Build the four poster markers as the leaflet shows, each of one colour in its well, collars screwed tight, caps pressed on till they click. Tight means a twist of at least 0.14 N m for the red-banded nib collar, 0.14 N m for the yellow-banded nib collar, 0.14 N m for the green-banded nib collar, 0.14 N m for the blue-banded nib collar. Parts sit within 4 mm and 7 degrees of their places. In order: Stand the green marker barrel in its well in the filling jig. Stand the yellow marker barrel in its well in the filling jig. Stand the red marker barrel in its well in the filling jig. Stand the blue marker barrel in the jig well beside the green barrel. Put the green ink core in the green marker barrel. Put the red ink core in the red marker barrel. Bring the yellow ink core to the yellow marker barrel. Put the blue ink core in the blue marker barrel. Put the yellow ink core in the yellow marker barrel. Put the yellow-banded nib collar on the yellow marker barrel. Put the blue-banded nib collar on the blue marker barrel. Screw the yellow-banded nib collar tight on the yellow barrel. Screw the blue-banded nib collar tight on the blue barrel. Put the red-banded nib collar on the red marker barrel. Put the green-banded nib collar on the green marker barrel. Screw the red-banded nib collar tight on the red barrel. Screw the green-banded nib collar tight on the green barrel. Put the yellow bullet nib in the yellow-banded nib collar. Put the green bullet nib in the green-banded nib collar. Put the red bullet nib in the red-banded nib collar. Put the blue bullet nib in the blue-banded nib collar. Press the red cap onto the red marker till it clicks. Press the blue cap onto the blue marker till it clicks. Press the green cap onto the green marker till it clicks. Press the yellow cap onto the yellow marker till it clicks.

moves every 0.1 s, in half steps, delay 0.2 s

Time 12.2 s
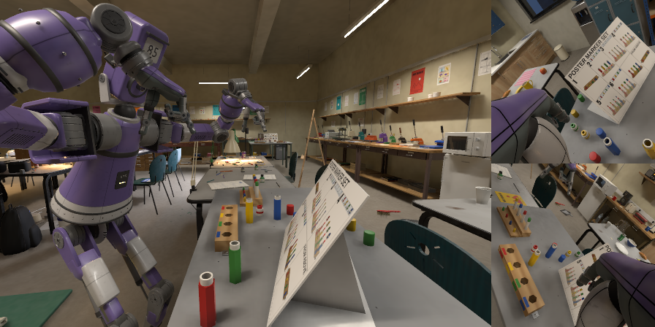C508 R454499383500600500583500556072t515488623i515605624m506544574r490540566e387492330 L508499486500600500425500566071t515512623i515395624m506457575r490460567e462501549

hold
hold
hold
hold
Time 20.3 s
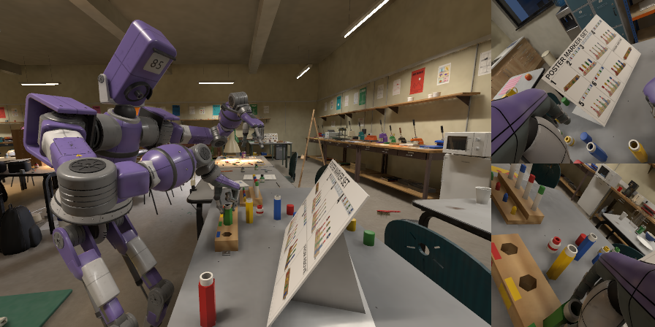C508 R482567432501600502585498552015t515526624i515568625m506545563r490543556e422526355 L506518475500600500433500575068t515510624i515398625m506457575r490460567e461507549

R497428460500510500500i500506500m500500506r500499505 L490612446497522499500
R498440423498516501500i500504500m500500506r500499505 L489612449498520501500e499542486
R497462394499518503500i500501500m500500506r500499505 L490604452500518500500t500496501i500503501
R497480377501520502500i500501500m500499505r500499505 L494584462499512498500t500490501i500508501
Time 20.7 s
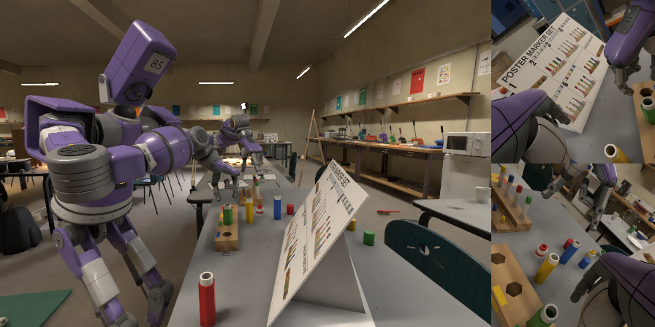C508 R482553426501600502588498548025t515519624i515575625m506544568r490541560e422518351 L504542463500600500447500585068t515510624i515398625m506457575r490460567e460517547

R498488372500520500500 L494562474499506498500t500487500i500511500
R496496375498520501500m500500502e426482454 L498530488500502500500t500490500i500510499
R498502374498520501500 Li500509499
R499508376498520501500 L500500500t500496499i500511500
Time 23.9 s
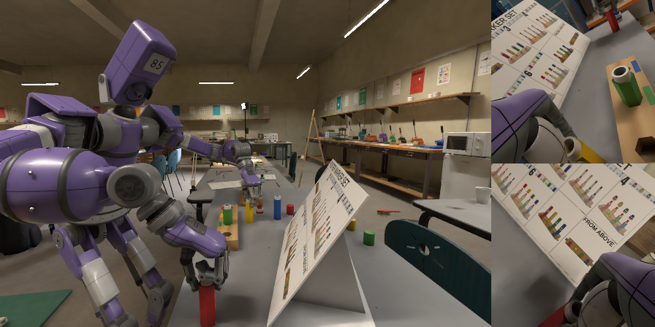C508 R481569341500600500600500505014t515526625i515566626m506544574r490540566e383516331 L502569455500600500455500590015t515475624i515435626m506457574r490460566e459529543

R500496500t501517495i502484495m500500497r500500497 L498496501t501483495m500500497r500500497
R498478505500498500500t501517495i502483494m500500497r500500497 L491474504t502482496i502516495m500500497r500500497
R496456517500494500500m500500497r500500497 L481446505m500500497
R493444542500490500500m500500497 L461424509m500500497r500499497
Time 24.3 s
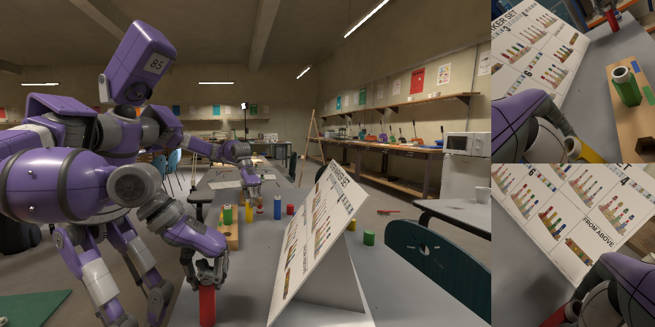C508 R481569341499600500600501505012t515528624i515565625m506544571r490540563e383516331 L502569456500600500455500590012t515473624i516435625m506457571r490460562e459529543

R488442569500486500500i503483495m500500497r500501497 L445418513
R484446586500482500500e506480498 L449436511t502483495m500500497r500499497
R483450595500480500500m500500497r500501497e513478499 L459454510
R484462592500482500500e516490502 L477478507m500500497r500499498
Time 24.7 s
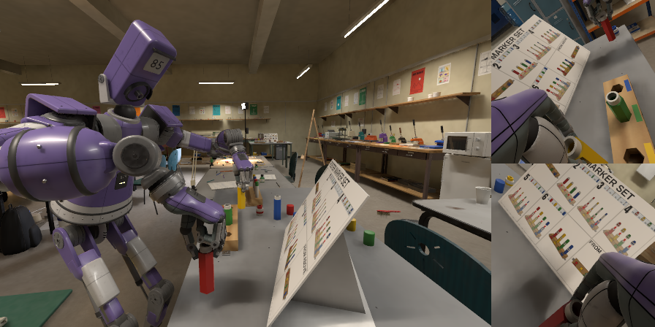C508 R479557352500600500599500514012t515528624i515565625m507544567r490541559e383513330 L493553458501600500455500589012t515473624i516435625m506457567r490459559e458523547

R485474587501484502500m500500497r500501498e521500505
R486486570501486502500e519500504
R491492549 Lm500499498r500499499
R497496525502496499500m500501499r500501500
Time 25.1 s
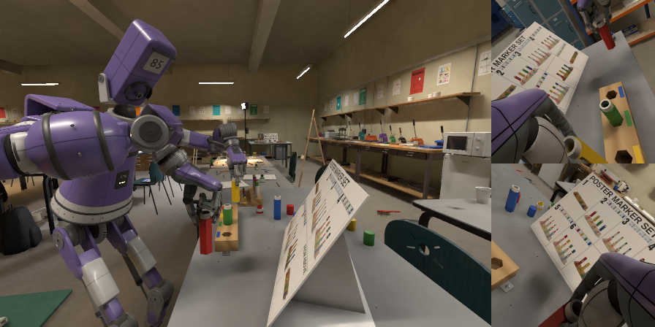C508 R475549372500600499596500527012t515528624i516565625m507544564r490542556e386510330 L489549459500600500455500589012t515473624i516435625m506456564r490458557e457520550

R499498509
hold
hold
B500500501
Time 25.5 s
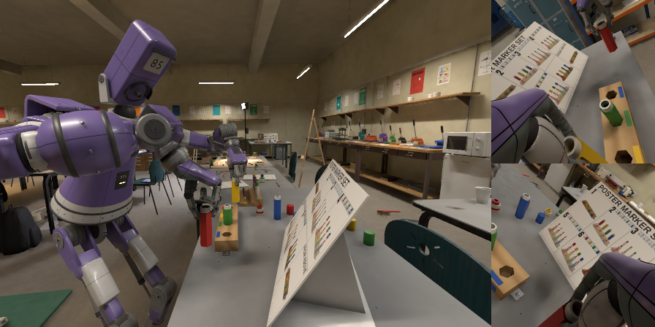C508 R474549377500600500596500529012t515528624i516565625m507545563r490543556e388510331 L489549459500600500455500590012t515473624i516435625m506455562r490457556e457520550

B500504508
B501511522
B502518538
B502525553
B502530563
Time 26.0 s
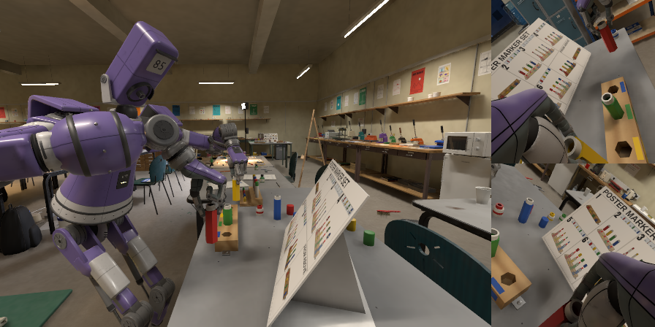C508 R478549383500600500594500533012t515528624i516565625m507545563r490543556e392510333 L489549466500600500452500588012t515473624i516435625m506455562r490457556e455520554

R501500502498500501500 B502532568
B502532567
B502531565
B502528560
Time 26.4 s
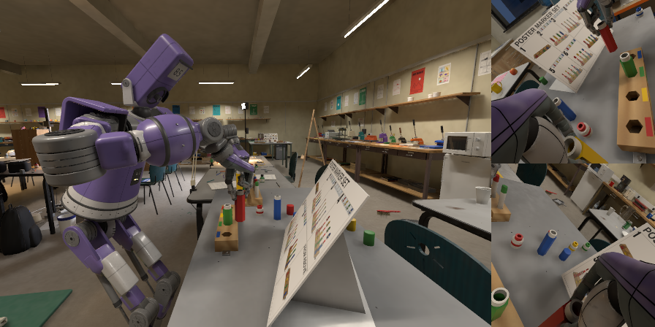C508 R496549418500600499586500551012t515528624i516565625m507545563r490543556e419510350 L491549501500600500436500577012t515473624i516435625m506455562r490457556e441520579

B502522549
B502516535
B501509519
hold
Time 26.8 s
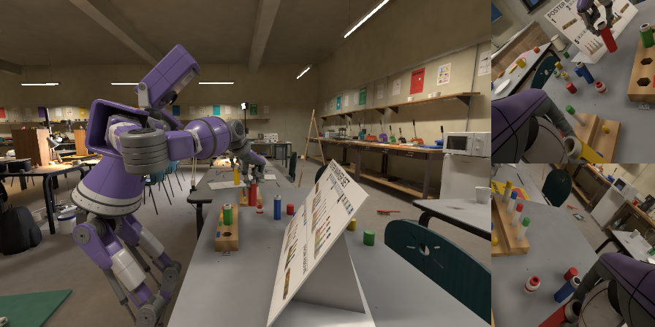C508 R506549450500600499576501565012t515528624i516565625m507545563r490543556e443510372 L486549532500600500424500565012t515473624i516435625m506455562r490457556e423520601

hold
hold
hold
hold
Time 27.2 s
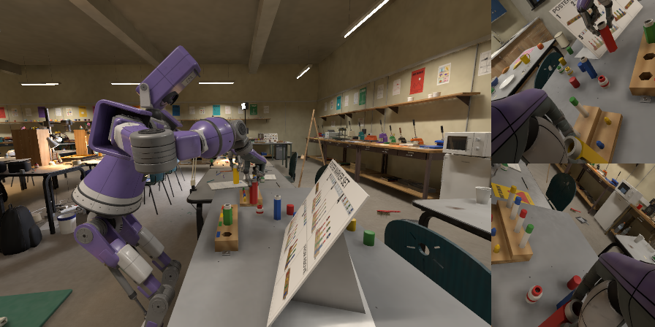C508 R506549453500600499575500566012t515528624i516565625m507545563r490543556e446510376 L485549534500600500423500563012t515473624i516435625m506455562r490457556e419520604

Lt503483495m500499500
hold
hold
R483500513500486500500
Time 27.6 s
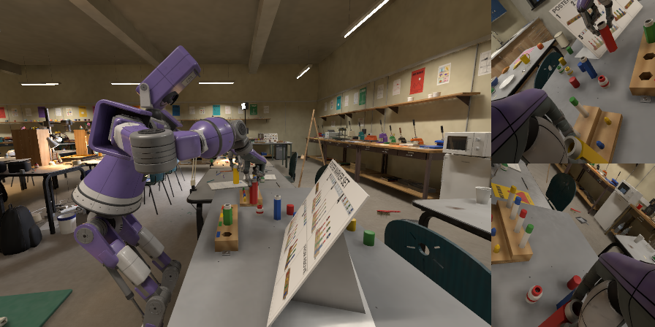C508 R506549453500600499575500566012t515528624i516565625m507545563r490543556e446510376 L485549534500600500423500563012t516473624i516435625m506455562r490457556e419520604

R467498526500472500500
R454498536500458500500
R448498539500444500500
R444502543500438502500
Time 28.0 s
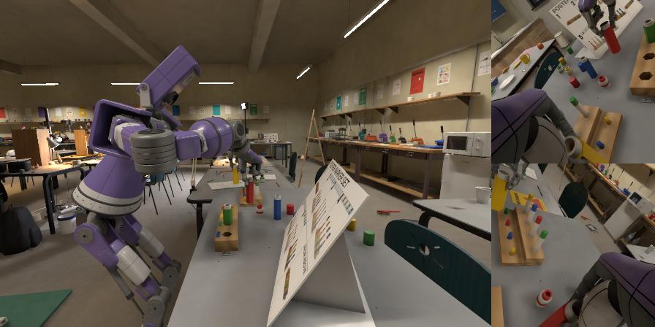C508 R502549457500600499565500576012t515528624i516565625m507545563r490543556e446510376 L486549534500600500423500563013t516473624i516435625m506455562r490457556e419520604

R442508543500438502500
R444514543500440502500
R450518539500444502500
R458522532500456502500e519510519
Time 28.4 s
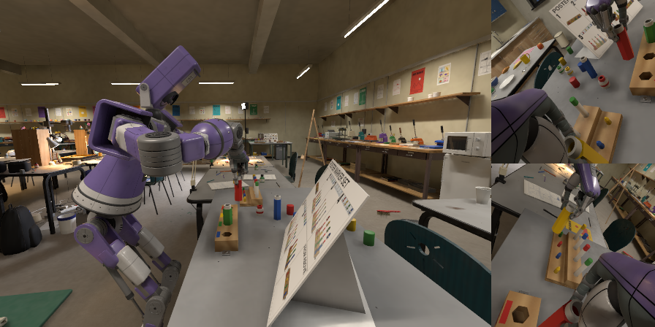C508 R489550466500600499525501597012t515528624i516565625m507545563r490543556e449512379 L486549534500600500423500563013t516473624i516435625m506455562r490457556e419520604

R469520524502474500500
R481512513502488500500
R494504504
hold
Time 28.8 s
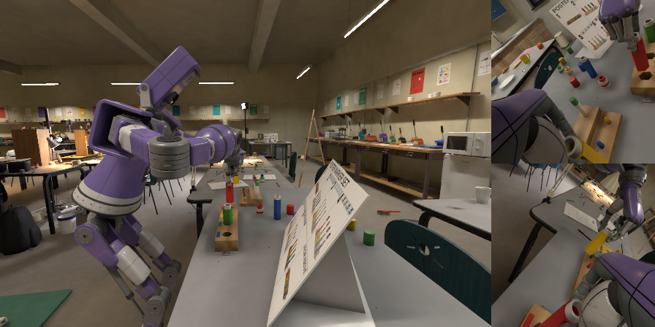C508 R481554473500600500497500600012t515528624i516565625m507545563r490543556e453515383 L486549534500600500423500563013t516473624i516435625m506455562r490457556e420520604

R500500500500500500500
hold
R500508500500502500500
R502518500502504500500t502517495
R502528498504504500500
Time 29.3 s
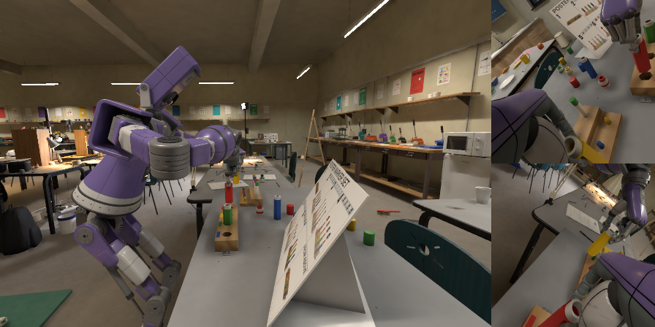C508 R481555473500600500496500600012t515528624i516565625m507545563r490543556e453515383 L485549534500600500423500563013t516473624i516435625m506455562r490457556e420520604

R500536498
R500538500
R500536500
R500532500
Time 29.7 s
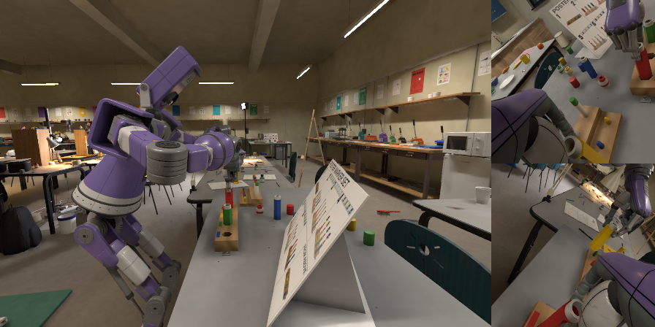C508 R481561473500600502499498600012t515528624i516565625m507545563r490543556e451518382 L485549534500600500423500563013t516473624i516435625m506455562r490457556e419520604

R500524500
R500512500
hold
hold
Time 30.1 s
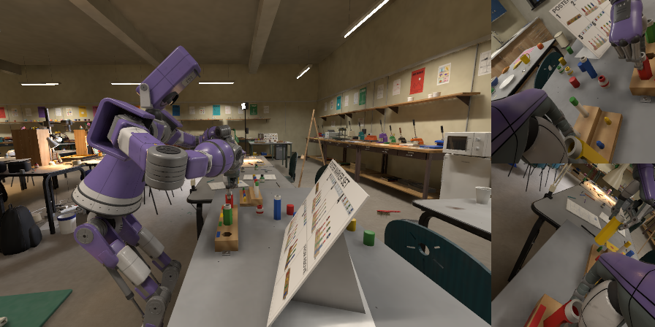C508 R481567473500600502499498600012t515528624i516565625m507545563r490543556e450521383 L485549534500600500423500563013t516473624i516435625m506455562r490457556e419520604

hold
R500500500t501508498i501491498
Rt501500500i500499500
Rt500499500i500501500
Rt500499500i500501500
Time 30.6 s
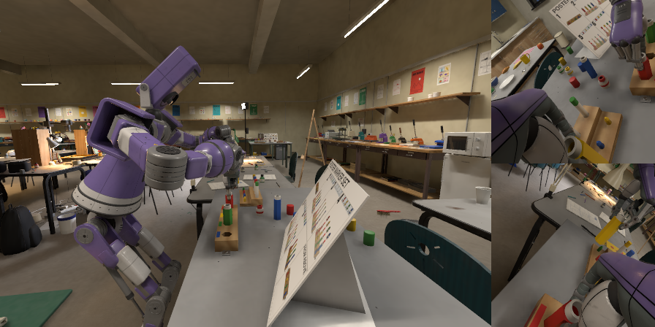C508 R481567473500600502499498600013t515527624i515566626m507545563r490543556e450521382 L486549534500600500423500563013t516473624i516435625m506455562r490457556e419520604

Rt500498500i500502500
Rt500498500i500502500
Rt500492500i500508500m500499504r500498504
Rt500493500m500499506r500499505
Rm500500506r500499505
Rm500500506r500499505
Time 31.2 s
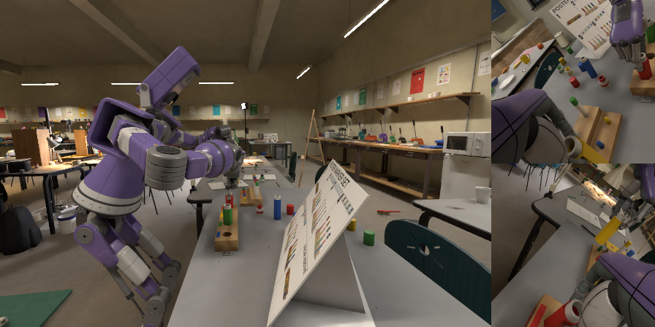C508 R481567473500600502499498600020t515523624i515570626m507544564r490543557e450521383 L485549534500600500423500563013t516473624i516435625m506455562r490457556e419520604

Rm500500505r500499504 Lt501483495
Rr500499504
Rm500500502
hold
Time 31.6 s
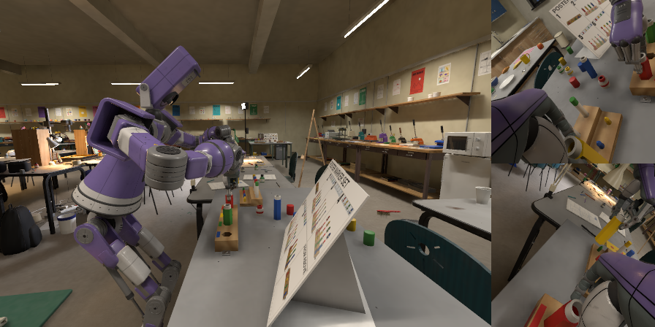C508 R481567473500600502499498600027t515518624i515576626m507544572r490541564e450521383 L485549534500600500423500563013t516473624i516435625m506455562r490457556e419520604

R500486500
R500464500
R510442499500506500500
R526428495500518500500
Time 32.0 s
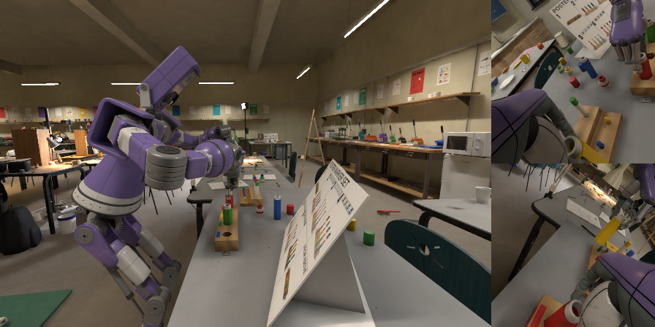C508 R481566473500600502499498600027t515518624i515576626m507544574r490540566e450521382 L486549534500600500423500563013t516473624i516435625m506455562r490457556e419520604

R557438489500530500500e510466501
R595462481500544502500e516474509
R619488476500552502500e519488517
R626506475498552500500e523498523
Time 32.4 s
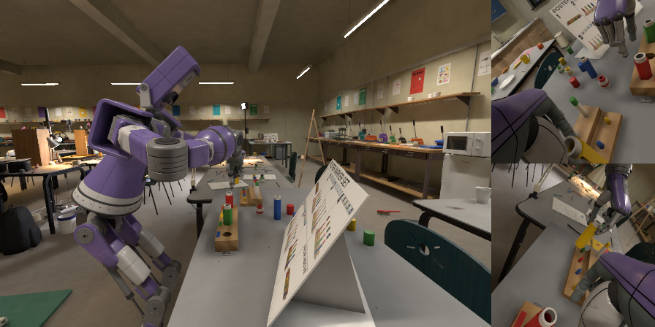C508 R487553472500600501511499599027t515518624i515576626m507544574r490540566e452515382 L485549534500600500423500563013t516473624i516435625m506455562r490457556e419520604

R622516474498550498500e525502527
R617528476498550498500e526506531
R599532481498542498500
R577530484498530498500
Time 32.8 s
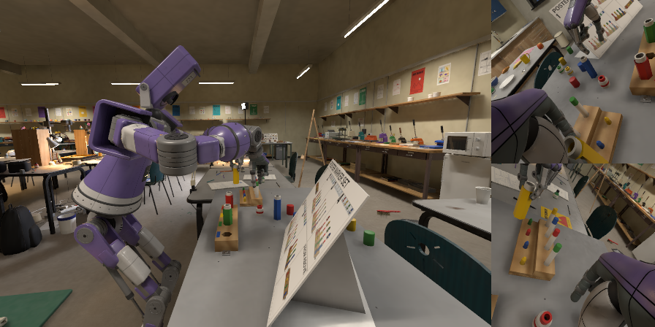C508 R513553466499600501548500588027t515518624i515576626m507544574r490540566e457514387 L486549534500600500423500563013t516473624i516435625m506455562r490457556e419520604

R547522490500516498500
R518512497
hold
hold
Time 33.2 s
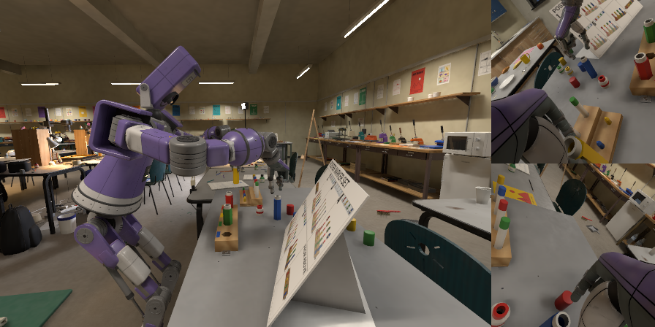C508 R530559463499600500566500575027t515518624i515576626m507544574r490540566e461515393 L486549534500600500423500563013t516473624i516435625m506455562r490457556e420520604

hold
R500512500
R500524500
R500534500
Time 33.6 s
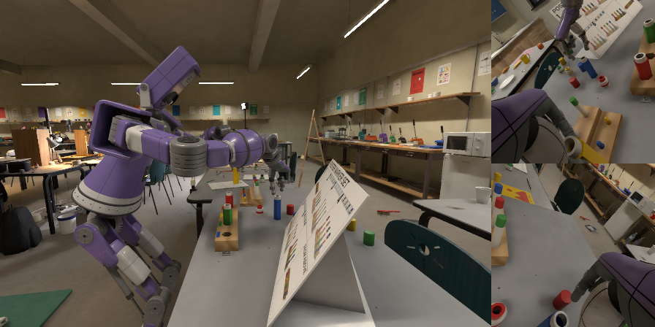C508 R531559463500600500567500575027t515518624i515576626m507544574r490540566e461516393 L485549534500600500423500563013t516473624i516435625m506455562r490457556e419520604

R500538500498498500500t500503500i500496499
R500534500t500505500i500494499
R498528502500500500500i500495500
R498516500t500504500i500496500
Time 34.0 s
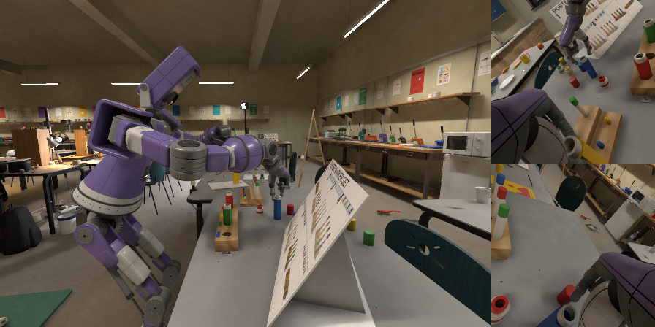C508 R531566463500600500566500575026t515518624i515575626m507544574r490540566e461519394 L485549534500600500423500563013t516473624i516435625m506455562r490457556e419520604

R500504500t500504500i500496500
Rt500504500i500496500
Rt500504500i500496500
R500500500t500504500i500496500
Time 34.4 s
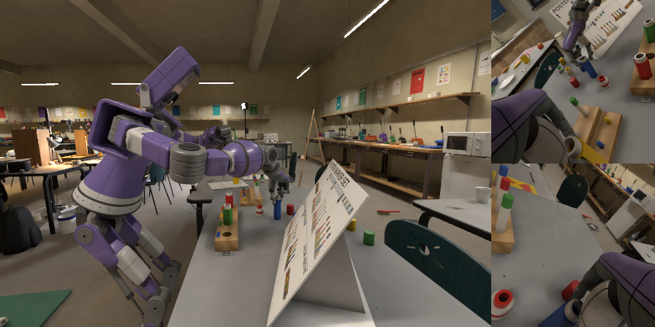C508 R531570463500600500566500575018t515524624i515569625m507544574r490540566e461520394 L485549534500600500423500563013t516473624i516435625m506455562r490457556e419520604

Rt500502500i500498500
Rt501508498i501492498m500500498r500500498
Rt501514496i502485495m500500497r500500497
R498496498t501516495i502483494m500500497r500500497 L500498496
R494474494500494500500t501517495i502483495m500500497r500500497 L499484478500504500500
R487452485500488500500m500500497r500500497 L498464458500508500500
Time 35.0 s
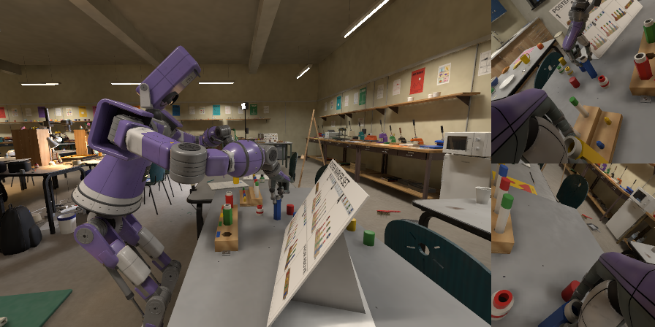C508 R531570463500600500566500575012t515527624i515565625m507544572r490540564e461520394 L486549534500600500423500563013t516473624i516435625m506455562r490457556e419520604

R464444460500478500500m500500497r500500497e476470459 L497436446500512500500
R441448435500470500500m500500497r500501497e457470438 L497410444500516500500
R428456422500466500500e444476431 L497396444500516500500
R420468418500462502500m500500497r500501497e435482434 L497392448500516500500
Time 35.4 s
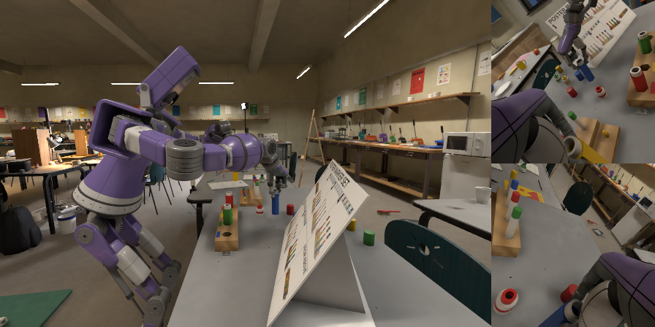C508 R527561459500600500559500581012t515527624i515565625m507544568r490540561e458517390 L485541527500600500426500567013t516473624i516435625m506455562r490457556e428521600

R418474414500462502500 L499388448500516500500
R420484416500464502500m500500497r500501498 L497394446500518502500
R419490412500462502500 L497400436500522502500
R417496411500460502500 L496410426500524500500
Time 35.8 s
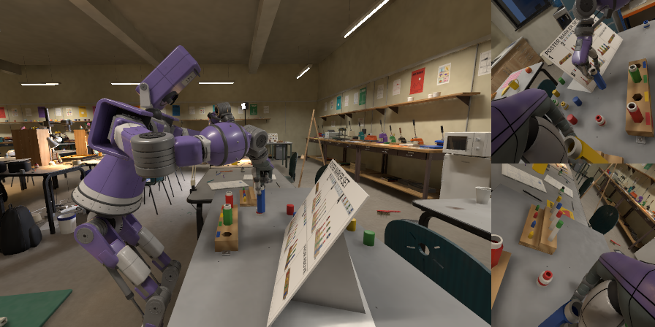C508 R510553441501600500536500593012t515527624i515565625m507544565r490542557e444512375 L485518515500600500435500576013t516473624i516435625m506455562r490457556e446513590

R418504416500462502500 L495436408500528500500
R426510422500466502500 L496468396500532500500
R441512437500476504500 L496512394500534500500
R460510458500486504500 L497554404498532498500
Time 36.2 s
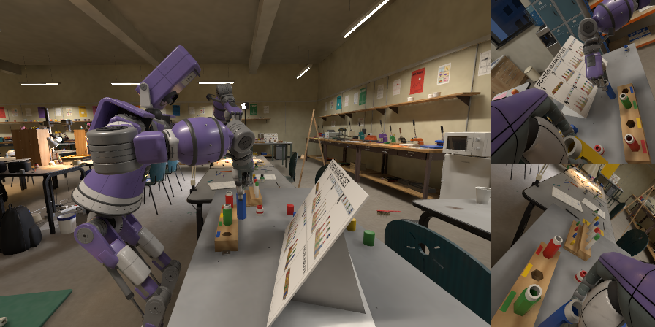C508 R493552423502600500508500600012t515527624i515565625m507544563r490543556e428508365 L484499499500600500450499587013t516473624i516435625m506455562r490457556e460500574

R479506479 L496584418498528500500
R494502494 L498596434498522500500
L497604444498518500500
L497610450498516498500
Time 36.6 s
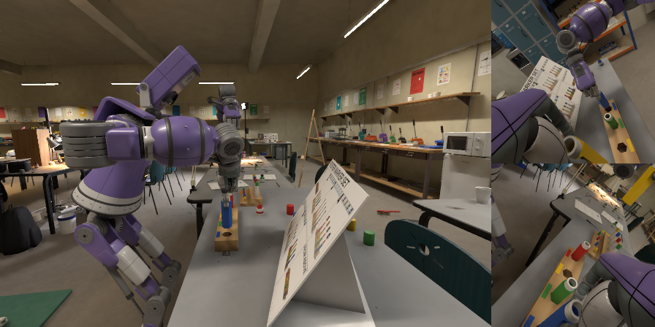C508 R483554413500600500496500600012t515527624i515565625m507544563r490543556e420505362 L483508477499600501472499596013t516473624i516435625m506455562r490457556e467505558

L497612452500516498500
L499608452500516500500e491556479
L499604450498514500500
L497596450498512500500
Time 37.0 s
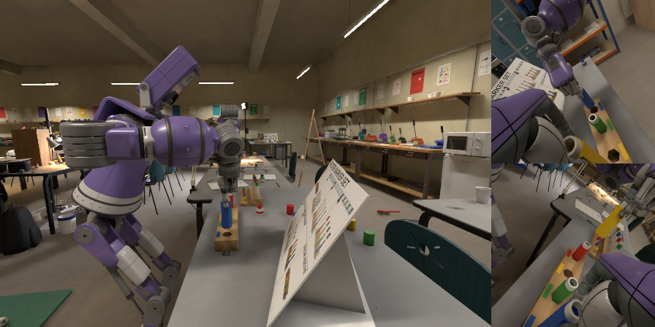C508 R483554413500600500496500600012t515527624i515565625m507544563r490543556e420505362 L482532466500600501485499599013t516473624i516435625m506455562r490457556e466520552

L496572454500510500500
L498546462500506498500
L499522478
hold
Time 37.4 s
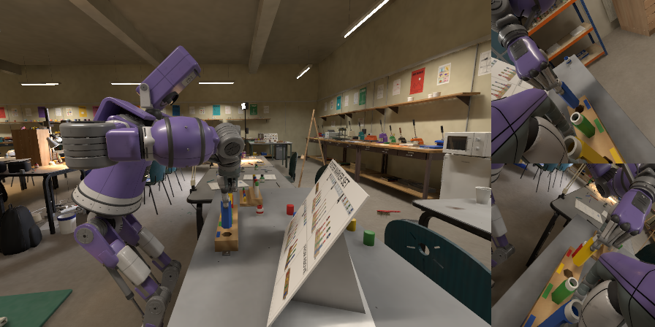C508 R483554413500600500496500600012t515527624i515565625m507544563r490543556e420505362 L482552455499600501495499600013t516473624i516435625m506455562r490457556e465529546

hold
hold
hold
R498510500 L500508500
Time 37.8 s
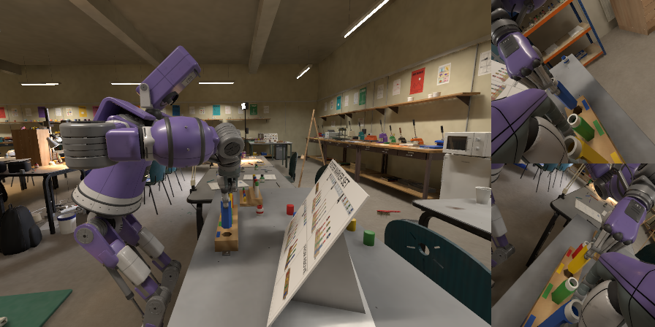C508 R483554413500600500496500600012t515527624i515565625m507544563r490543556e420505362 L482555452500600500496500600013t516473624i516435625m506455562r490457556e464531543

R498520500500502498500 L502520502
R500530500 L502530502
R500534500502502500500 L502534502
R500538500 L502536502
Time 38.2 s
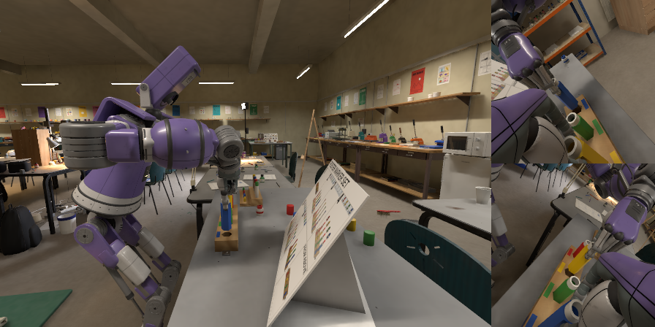C508 R483557413500600500497500600012t515527624i515565625m507544563r490543556e420506362 L482557452500600500496500600013t516473624i516435625m506455562r490457556e464532544

R500536500 L500536500
R500530500 L500530500
R500524500 L500524500
R500514500 L498514500
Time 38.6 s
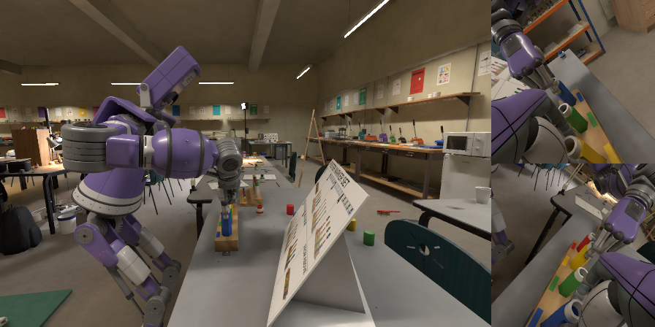C508 R483564413500600501497499600012t515527624i515565625m507544563r490543556e420507362 L482564453500600500496500600013t516473624i516435625m506455562r490457556e462536545

hold
hold
hold
Rt500508498i501491498 Lt500491498i501508498
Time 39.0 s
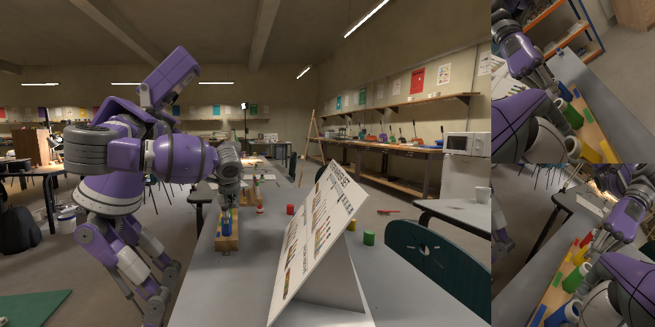C508 R483568413500600501497499600012t515527624i515565625m507544563r490543556e420508362 L482567453500600500496500600013t516473624i516435625m506455562r490457556e461537545

Rt500499500i500499500 Lt501500500i500501500
Ri500501500 Lt500501500i500499500
Rt500499500i500502500 Lt500501500i500499500
Rt500499500i500502500 L502500500t500502500i500498500
Rt500497500i500502500 Lt500503500i500498500
Rt500495500i500505500m500499504r500499504 Lt500505500i500495500m500501504r500501504
Rt500497500m500500506r500498506 Lm500502507r500501505
Rm500500506r500498506 Lt499502500m500502507r500501505
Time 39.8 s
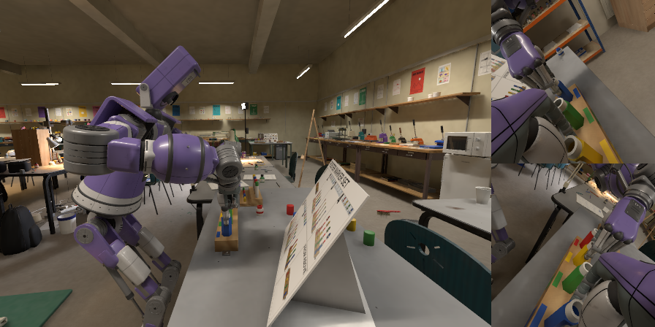C508 R483568413500600501497499600017t515525624i515568626m507544563r490543556e420508362 L482567453500600500496500600017t516476625i516432626m506455562r490457556e461537545

Rm499500506r500499505 Li499499500m500500506r500501505
Rm499500505r500500504 Lm500500505r500501505
R500498500m500500502
R500486500m500500502 L498488500r500501502
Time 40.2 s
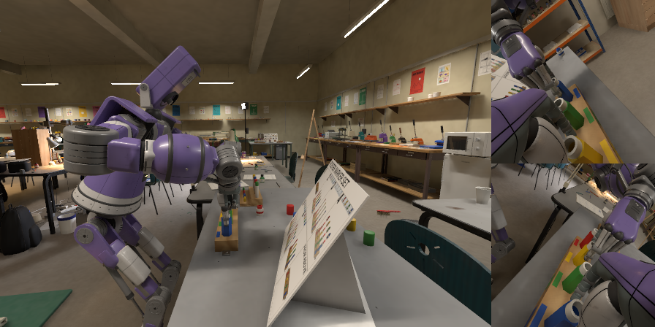C508 R483568413500600501498499600022t514521624i515573626m507543570r490540563e420508362 L482567453500600500496500600022t515479625i515428626m506457571r490459562e461537545

R500466500 L500466500
R502446506500502500500i500498499 L500446506498498500500t500497499i500504499
R507432520500508500500t501506500i501493499m500501500r500500499e506484500 L501434518500492500500t501491498i501509498m500500499r500500499
R515434549500516500500t500502500i500498500m500501500r500500501e520486505 L504438546500484500500t500497500i500503500m500500501r501500500
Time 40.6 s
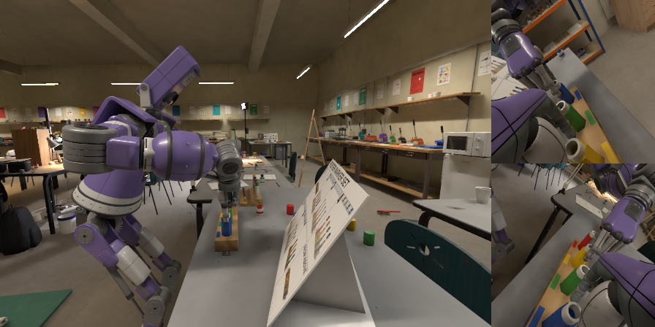C508 R483564413500600501497499600022t514521624i515573626m506543574r490540566e420507362 L482564453500600500496500600022t515479625i515427626m506457574r490460566e462536545

R524446583500522500500t500503500i500497500r500500501e535504512 L504452582500474502500t500494499i501506499m500500499r500500499
R530462608500526502500t501509498i501491498m500500498r500500498e555518521 L506470608500470502500t499503501i499497501m500500501r500500501
R534476616500526500500t500499500i500501500m500500501r500499500e569516530 L506484616500470502500
R534484614500526500500i499503501r500500501 L506494616500470502500t500503501
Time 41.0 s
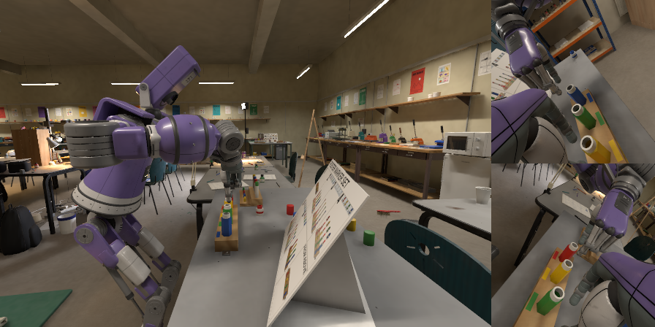C508 R486551423501600501508499600017t515525624i515569625m506544574r490540566e424506363 L482551463500600500484500599013t515474624i515433625m506457574r490460565e462531553

R534488616500526500500r500500501 L506500618502470500500i500499500
R534494616500526500500 L506506616502470500500
R536500620502526498500 L506510618502470502500e427484594
R534506618502526498500 L506516614500470502500
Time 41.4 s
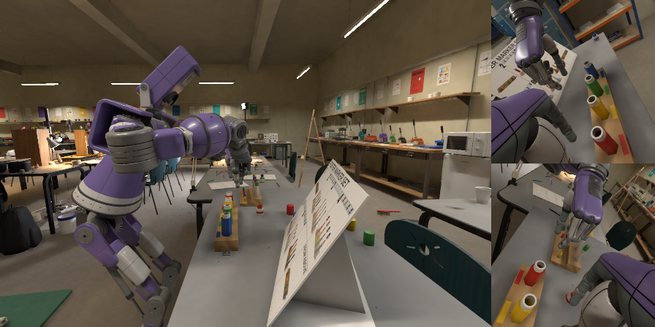C508 R494547448500600500527500596017t515524624i515569625m506544574r490540566e440509371 L484549488500600499462501592017t515476624i515431626m507457574r490460566e452530575

R534510616500526500500 L506522614500470500500
R536514616500528500500e571508588 L504528612502472500500
R534520614500528498500e563506594 L504530606502474500500
R534526612500526498500e555512599 L503528590500480500500
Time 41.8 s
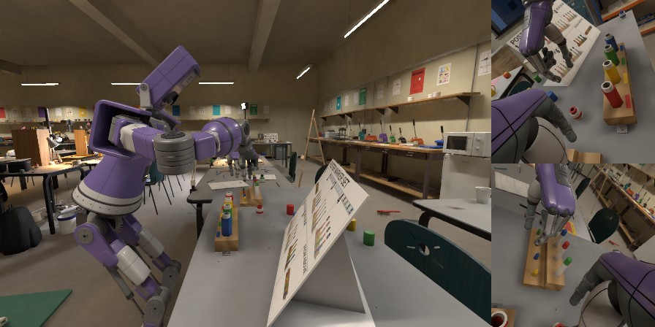C508 R501547474499600500545500589018t515524624i515570626m506544574r490540566e458513388 L485552513500600499442501581017t515476625i515431625m507457574r490460566e434527594

R532530608500522498500e545516603 L502522568500486500500
R527528592500518500500e531514588 L502514542
R522522571500512500500 L501506518
R514514539500506498500
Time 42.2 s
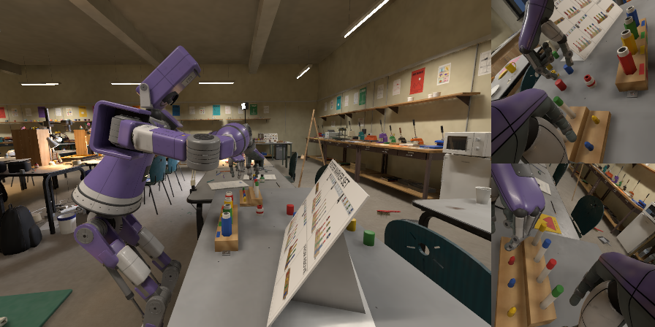C508 R508552498500600500561500579018t515524624i515570626m506544574r490540566e470515409 L485558533500600499430500571017t515476625i515431625m507457574r490460566e418521604

R507508516 L500500498
hold
hold
hold
